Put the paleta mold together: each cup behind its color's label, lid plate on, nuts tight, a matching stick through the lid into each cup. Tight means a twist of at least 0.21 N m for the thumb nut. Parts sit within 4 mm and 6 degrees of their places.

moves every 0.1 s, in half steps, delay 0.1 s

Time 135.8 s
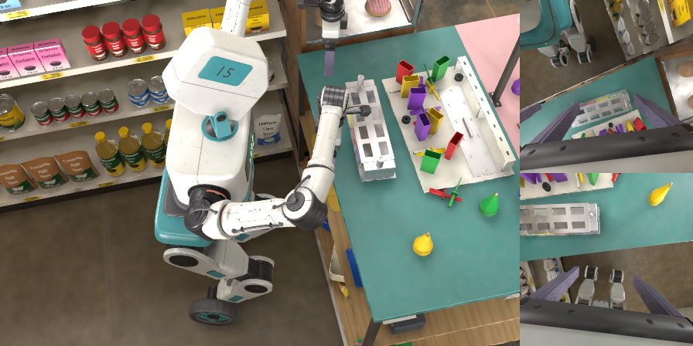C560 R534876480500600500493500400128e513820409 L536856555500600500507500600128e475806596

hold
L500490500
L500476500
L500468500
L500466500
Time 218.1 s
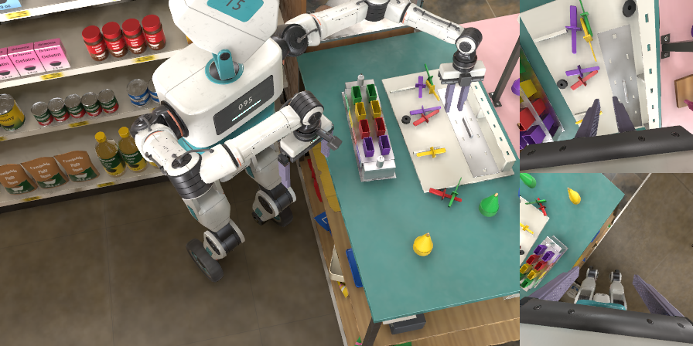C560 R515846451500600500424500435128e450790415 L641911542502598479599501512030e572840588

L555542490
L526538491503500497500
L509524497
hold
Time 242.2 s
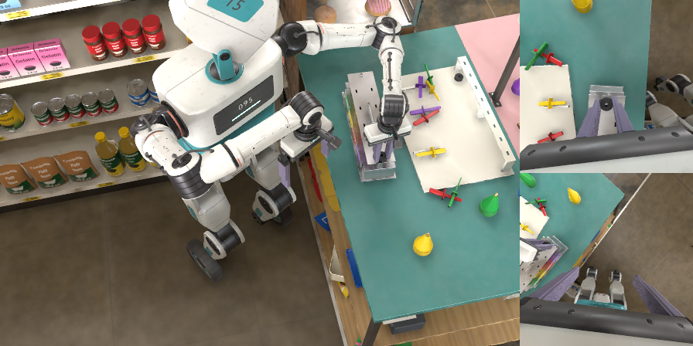C560 R515846451500600500424500435128e450790415 L576908496500600500404500471027e578849570

L501500498498500499500
hold
hold
L501500498500500500511
hold
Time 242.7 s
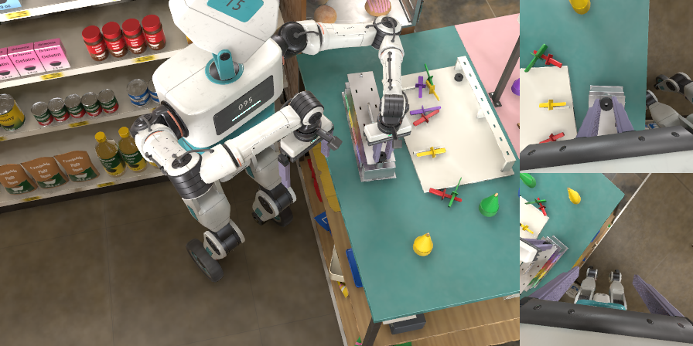C560 R515846451500600500424500435128e450790415 L576908496500600500404500472027e578849571

hold
hold
hold
hold
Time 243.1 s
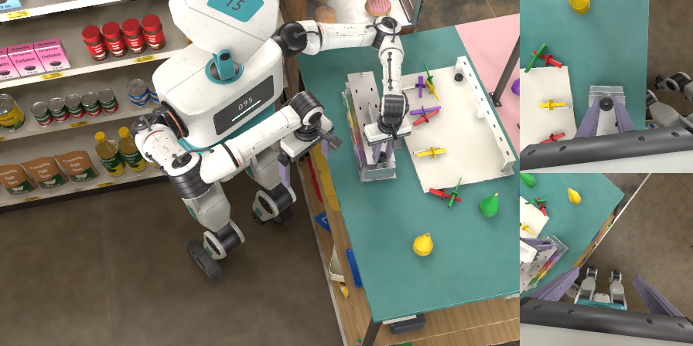C560 R515846451500600500424500435128e450790415 L576908496500600500404500472038e578849570

L500500500500496500500
L499500502500462500500
L499500502500418500500e500498500
L500500500500394500500
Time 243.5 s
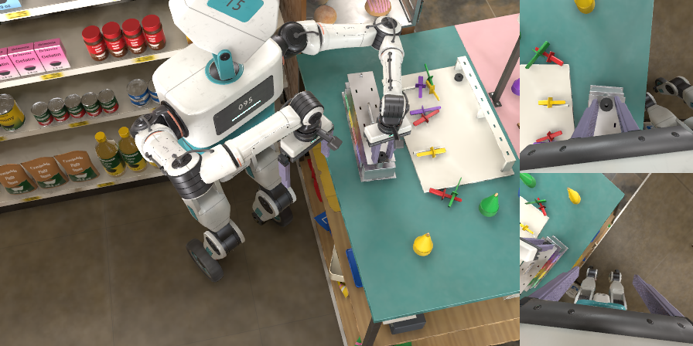C560 R515846451500600500424500435128e450790415 L576908496500600500408500461038e578849570

L500500500500390500500
L500500500500390500500
L500500500500390500500
L500500500500390500500
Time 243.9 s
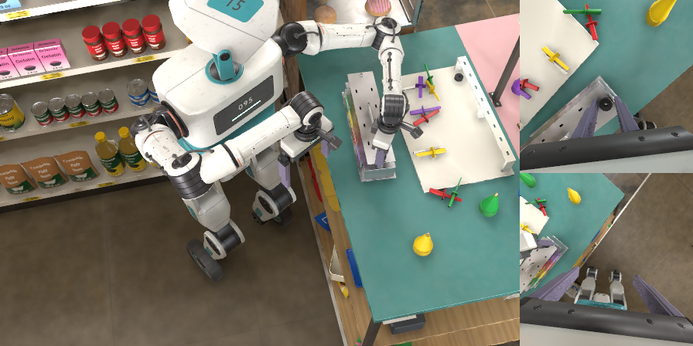C560 R515846451500600500424500435128e450790415 L576907496500600500467500406038e578850570

L500500500500390500500
L500500500500390500500
L500500500500390500500e500500500
L500500500500390500500
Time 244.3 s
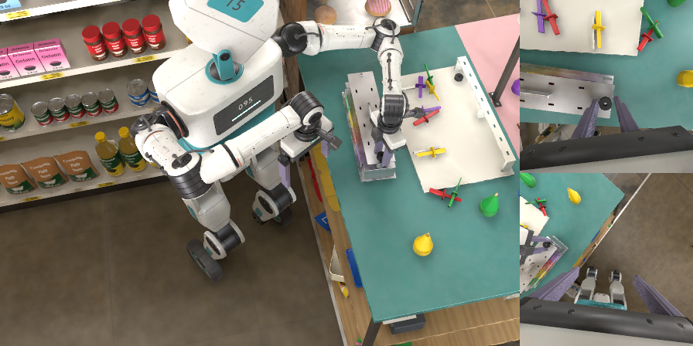C560 R515846451500600500424500435128e450790415 L576908496500600500548500412038e578851570

L500500500500390500500
L500500500500390500500
L500500500500390500500
L500500500499390502500
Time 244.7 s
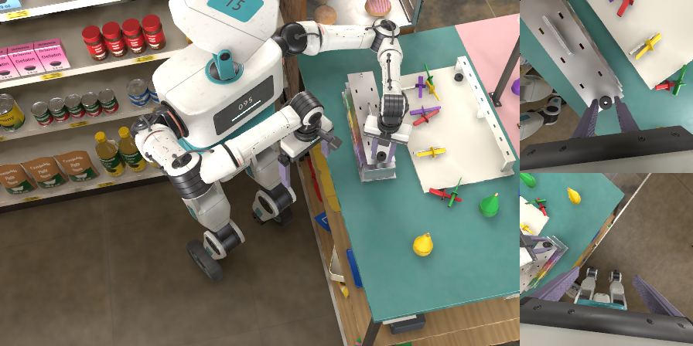C560 R515846451500600500424500435128e450790415 L576907496500600500598500478038e577852570

L500500500499390502500
L500502500502388501500
L500500500502388501500
L500500500500390500500
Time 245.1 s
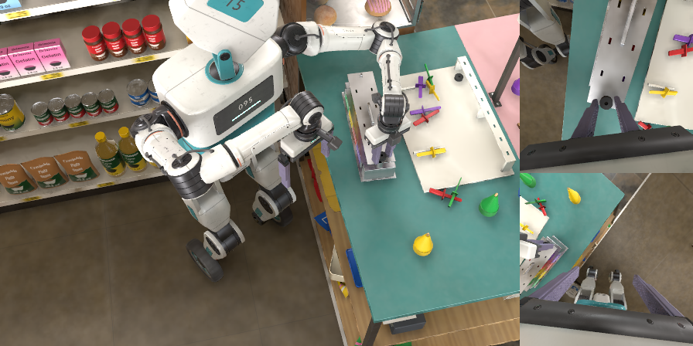C560 R515846451500600500424500435128e450790415 L576908496500600500581500559038e577854570

L500500500500390500500e499500502
L500500500500390500500
L500500500500390500500
L500500500500390500500
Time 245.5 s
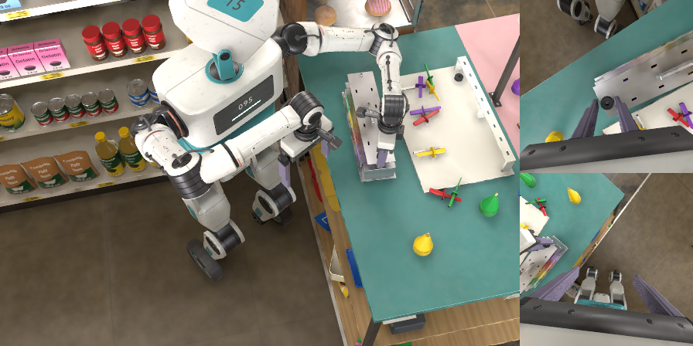C560 R515846451500600500424500435128e450790415 L576907496500600500510500600038e577855569

L500500500500390500500
L500500500500390500500
L500500500500394500484
L500500500500428500500
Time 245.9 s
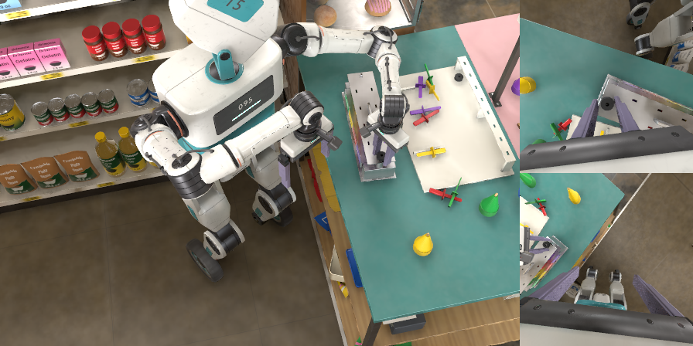C560 R515846451500600500424500435128e450790415 L576907496500600500432500573038e576858569

L500500500500472500500
hold
hold
hold
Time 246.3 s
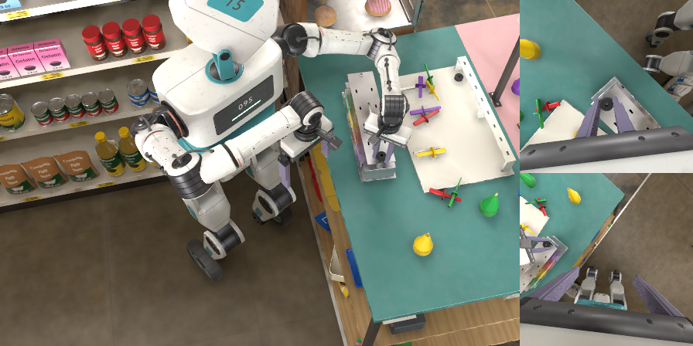C560 R515846451500600500424500435128e450790415 L575908496500600500412499548027e575859569

L502500499498502499500
L502500499498538499500
L502500499500584500500
L502500499498606499500
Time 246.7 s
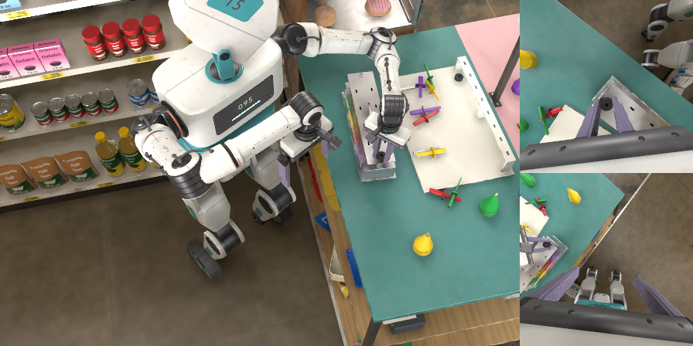C560 R515846451500600500424500435128e450790415 L575908496499600500424499565027e575858569

L502500499498610499500
L503500497498612499500
L503500497498610499500
L503500497498586499500
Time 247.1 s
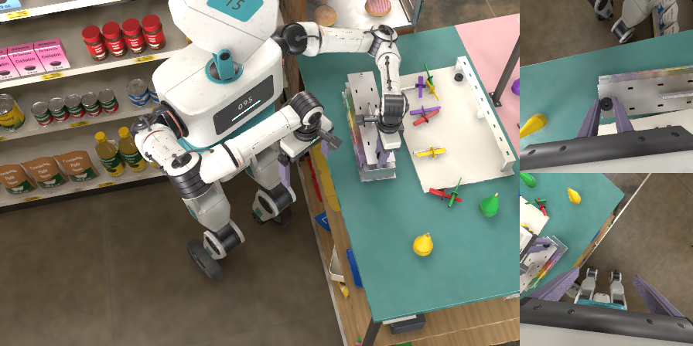C560 R515846451500600500424500435128e450790415 L575908496499600500497500600027e576856569

L503500497498558499500
L504500495498542499500
L504500495498538499500
L504500495498538499500
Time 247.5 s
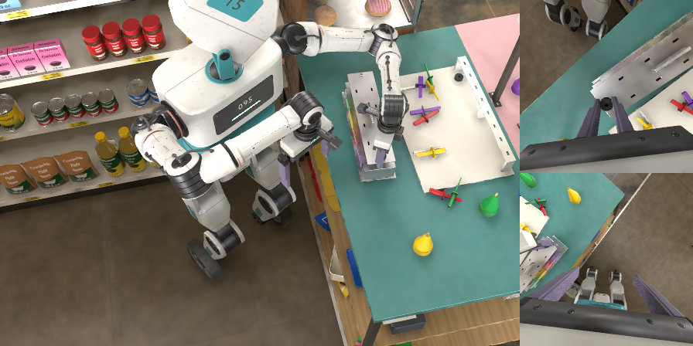C560 R515846451500600500424500435128e450790415 L575908497499600501539500592027e576855570

L504500495498540499500
L504500495498564499500
L504500495498590499500e505484504
L504500495498582499500
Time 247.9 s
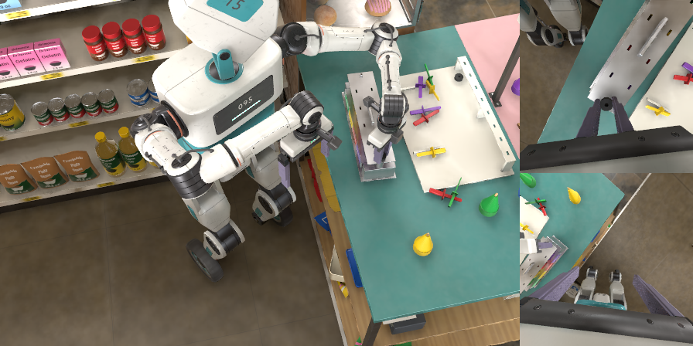C560 R515846451500600500424500435128e450790415 L575908497500600501573500568027e577855570

L502500494498558499500
L502500494498542499500
L502500494498538499500
L502500494498538499500
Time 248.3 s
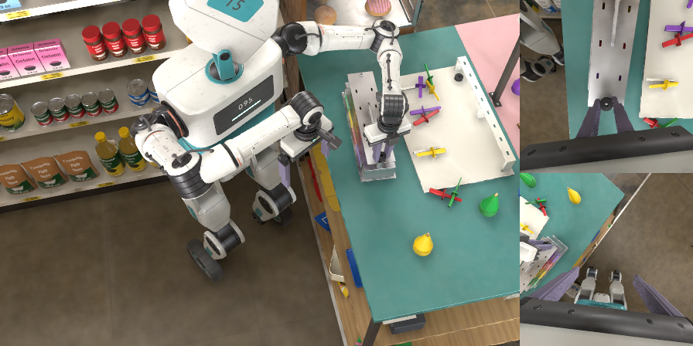C560 R515846451500600500424500435128e450790415 L575908497500600501595500532027e577853570

L502500494498540499500
L502500494498564501500
L502500494498592501500
L500500494498582499500
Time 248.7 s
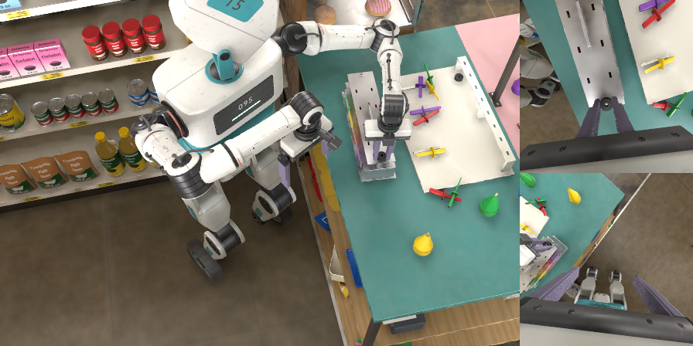C560 R515846451500600500424500435128e450790415 L575908497500600501600500491027e577852570

L500500494498556499500
L500500494498542501500
L500500494498540501500
L500500494498538499500
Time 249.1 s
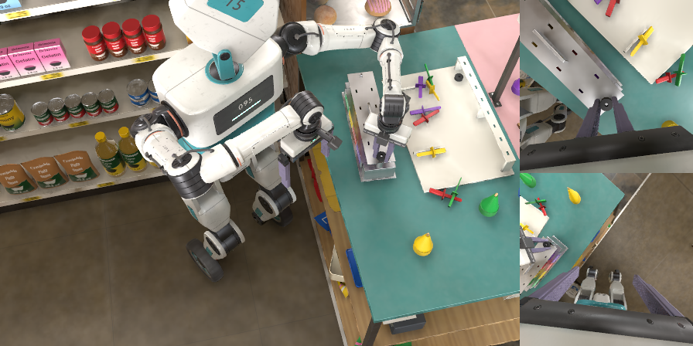C560 R515846451500600500424500435128e450790415 L576908497500600501587500451027e578851570

L500500494498540501500
L500500494498564501500
L500500494498594499500
L500500494498608501500
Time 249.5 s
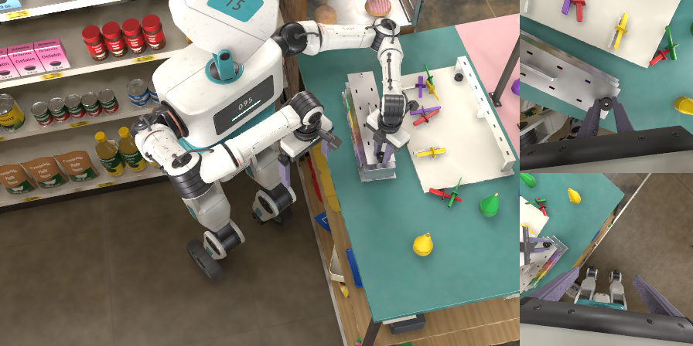C560 R515846451500600500424500435128e450790415 L576908497500600501559501419027e578851570

L499500496498610501500
L497500495498586499500
L497500495498558499500
L499500496498542501500
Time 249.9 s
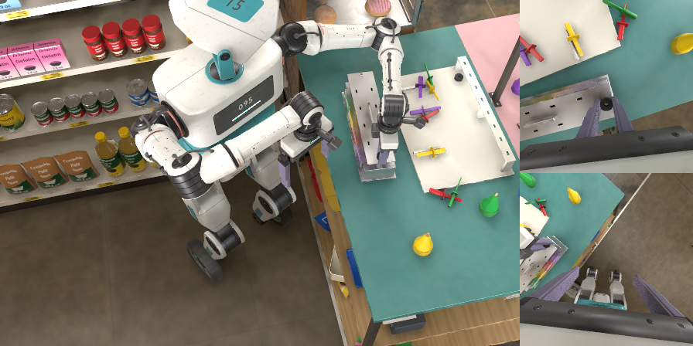C560 R515846451500600500424500435128e450790415 L576908496500600501493501400027e578850570

L499500496499538502500
L499500498498538499500
L499500498498540499500
L499500498499562502500
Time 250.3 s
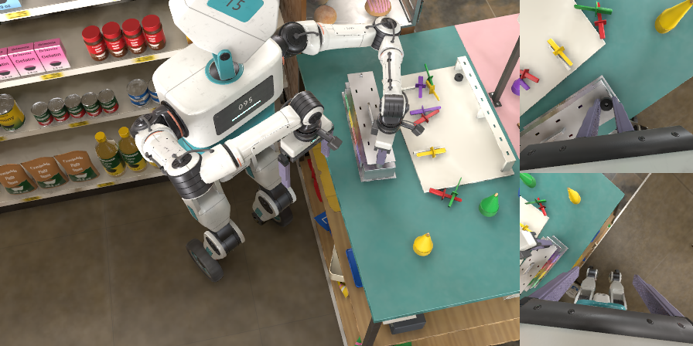C560 R515846451500600500424500435128e450790415 L576908496500600500464500407027e578850571

L499500498499592502500
L499500498500608500500
L499500498500608500500
L499500498500572500500
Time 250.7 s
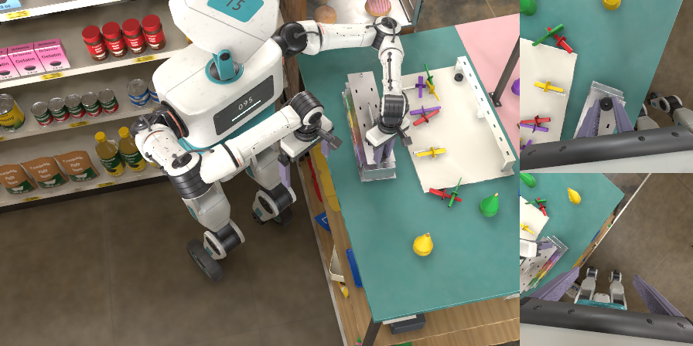C560 R515846451500600500424500435128e450790415 L576908496500600500413500451027e578849570

L501500498500528500500
hold
hold
L501500498500498500511
hold
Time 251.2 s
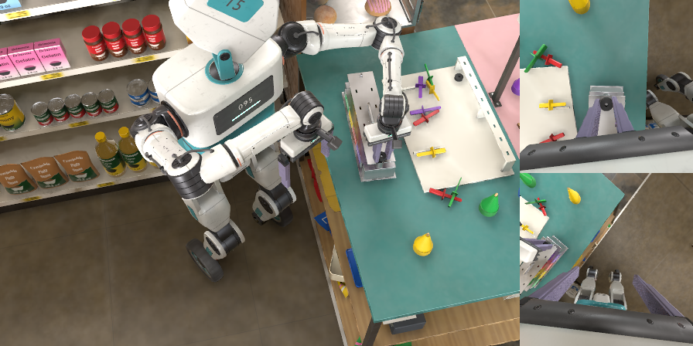C560 R515846451500600500424500435128e450790415 L576908496500600500404500472027e578849570

hold
hold
L500500500500496500500
L499500502500462500500e501494504
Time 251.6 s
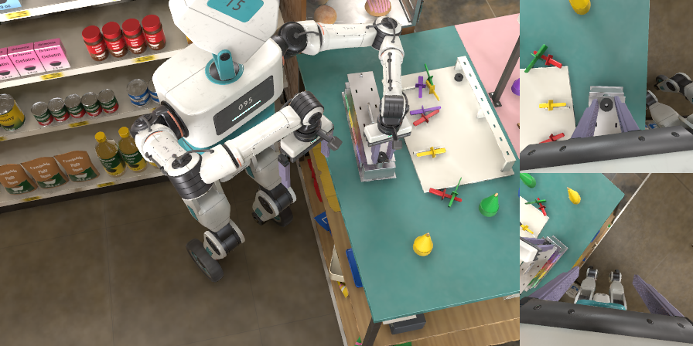C560 R515846451500600500424500435128e450790415 L576908496500600500404500471038e578849570

L499500502500418500500
L500500500500396500500
L500502500500390500500
L500500500500388500500
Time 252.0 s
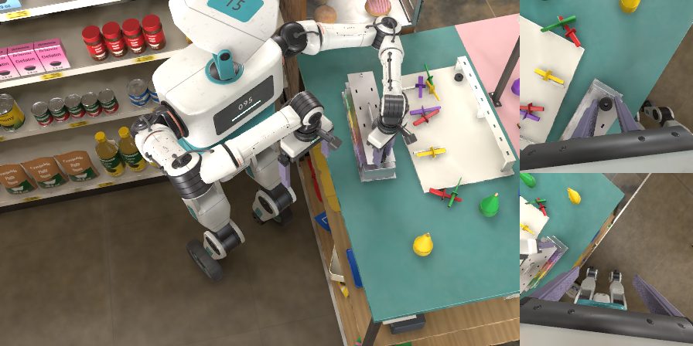C560 R515846451500600500424500435128e450790415 L576908496500600500439500421038e578849570

L500500500500390500500
L500500500500390500500
L500500500500390500500
L500500500500390500500
